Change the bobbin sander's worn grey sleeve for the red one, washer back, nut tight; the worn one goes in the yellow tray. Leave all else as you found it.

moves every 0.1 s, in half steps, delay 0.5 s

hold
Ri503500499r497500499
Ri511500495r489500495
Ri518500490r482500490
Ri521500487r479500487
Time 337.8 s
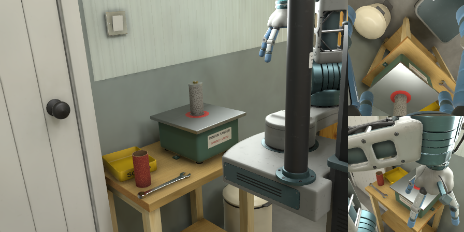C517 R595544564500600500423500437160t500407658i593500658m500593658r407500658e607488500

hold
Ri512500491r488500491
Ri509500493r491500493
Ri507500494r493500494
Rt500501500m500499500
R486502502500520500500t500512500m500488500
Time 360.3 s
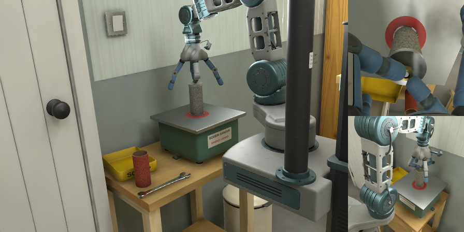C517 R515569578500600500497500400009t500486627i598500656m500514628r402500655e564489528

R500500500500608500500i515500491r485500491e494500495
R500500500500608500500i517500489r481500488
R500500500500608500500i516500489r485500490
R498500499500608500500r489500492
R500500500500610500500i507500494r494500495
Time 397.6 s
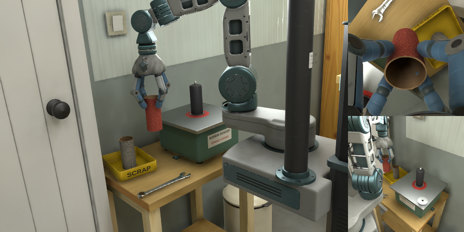C517 R478562532499600500437500578047t500466657i534500657m500532658r467500657e546488508

R560454576
R564474582m499485494
R566488585m499486494
R568496586m499486494
R567500584m499486495
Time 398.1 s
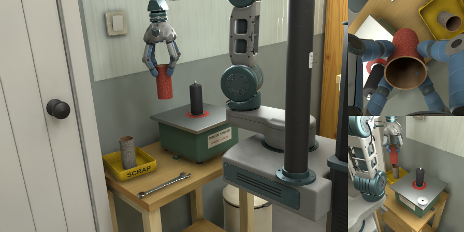C517 R488543545500600500437500578047t500466657i534500657m500532658r467500657e552488511

R564502582m499486495
R550512565m498485495
R528528535m498485495
R510530511m498485495
Rm498485494
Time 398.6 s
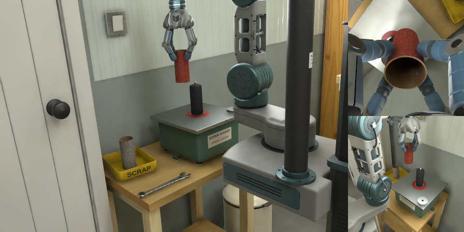C517 R506538567500600500437500578047t500466657i534500657m500532657r467500657e556488518

Rm498485494
R500500500m498485494
Rm498485495
R500506500m498485495
R498516499m498485494
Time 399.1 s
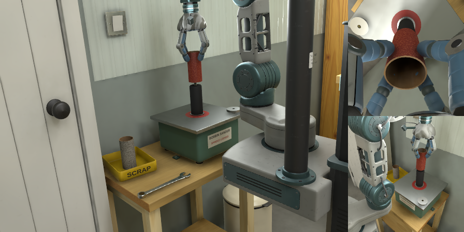C517 R515543578500600500437500578047t500466657i534500657m500532658r467500657e557488521

R498526499m498485494
R498530499m498485494
R500542500m498485494
R502558501m498485494
R500572500m498485494
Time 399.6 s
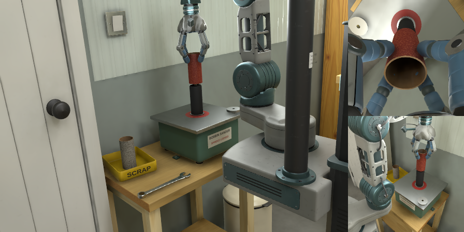C517 R514544578500600500437500578047t500466657i534500657m500532658r467500657e558488521

R500576500m498485494
R501574498m498485494
R501568498m498485494
R500554500m498485494
R500536500m498485494
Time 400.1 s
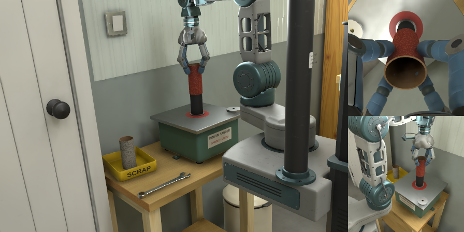C517 R514560578500600500437500578047t500466657i534500657m500531658r467500657e558488521

R501518498m498485494
R501506498m498485494
Rm497485495
Rm497485495
Rm497485495
